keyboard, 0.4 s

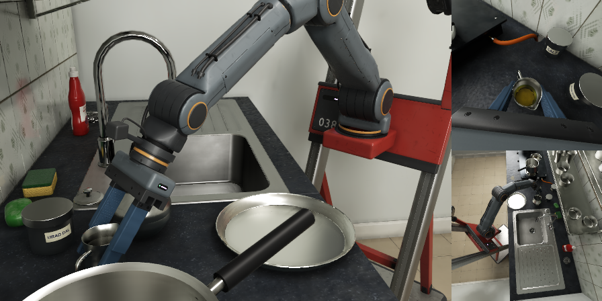R -206 392 544, -47 80 -38, -62 0 78, 61. Camera 451, 0 36 93, 100 0 0

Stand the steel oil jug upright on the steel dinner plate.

> d14 r47 w5 x10
